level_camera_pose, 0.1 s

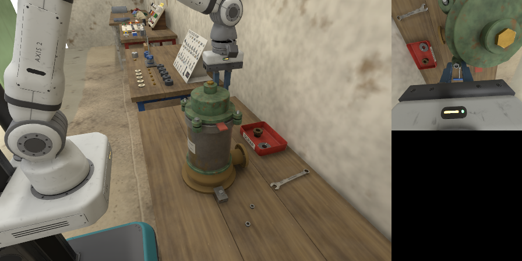R 77 286 628, 0 100 1, -97 0 -24, 22. Base. Camera 582, -1 58 82, 100 2 0
R519571407500600501403500476022 B500500500

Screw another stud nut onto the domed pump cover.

R519571407500600500429500430022
